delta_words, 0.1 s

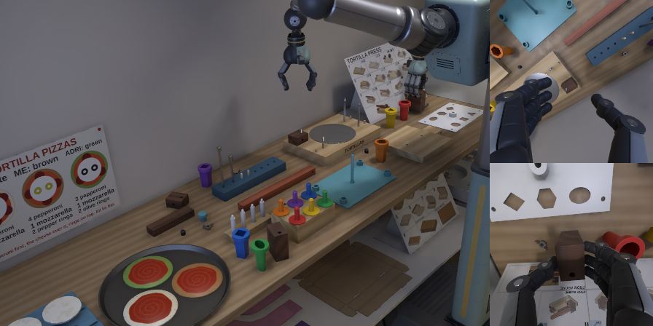R 684 850 2153, -1 100 -1, -74 -1 -68, 34, tips 0 -27 144, 23 25 146, 0 25 147, -23 25 146. L 138 639 1759, 1 100 1, -100 1 -2, 62, tips 0 41 144, 23 -39 146, 0 -39 147, -23 -39 147. Base. Camera 949, -4 47 88, 100 8 0

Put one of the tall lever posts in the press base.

R up 15 ccw 1 close 15t500525490i500487496m500486496r500487496 L right 0 open 1t500500500i500500500m500500500r500500500 B500500500
